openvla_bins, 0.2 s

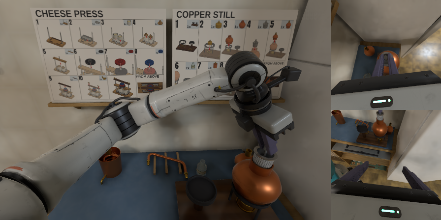R 405 273 35, -6 35 94, 100 -4 8, 128. L 285 103 415, 52 68 51, 27 43 -86, 15. Base. Head 37 26. Camera 1391, 0 -90 -44

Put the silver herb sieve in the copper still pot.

128 128 128 128 128 128 255 128 132 130 128 128 128 0 128 128 128 128 128
